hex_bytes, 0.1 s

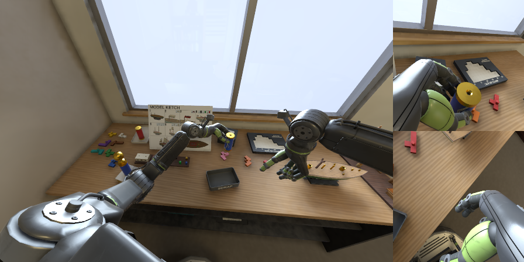R 275 419 277, -47 88 -1, 88 47 3, 75, tips 15 2 124, 24 92 126, 6 92 125, -10 40 66, -21 40 60. L 162 465 507, 79 58 -22, -27 0 -96, 33, tips 16 -22 124, 21 -71 126, 4 -69 125, -12 -64 121, -28 -66 109. Base. Head 27 39. Camera 679, 0 64 77, 100 0 0

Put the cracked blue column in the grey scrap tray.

8057F88037F77FE8013728008008008008008008008008008008008008008008007F97FE7F9800800800D00800800800800800800800800800800800800800800800800806801800800
